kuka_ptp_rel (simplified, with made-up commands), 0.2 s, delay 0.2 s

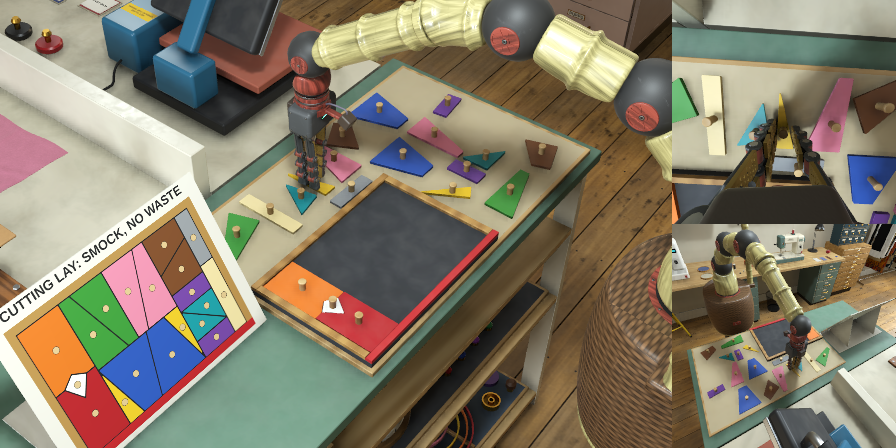R joints -13 45 20 56 0 58 2, 771 174 46, 0 0 -100, 18 -98 0, 25. Torso joints 243. Base. Camera -300 1231 1354, 50 -52 -69, -73 -69 -1

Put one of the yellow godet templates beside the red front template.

GRIP(0.7)
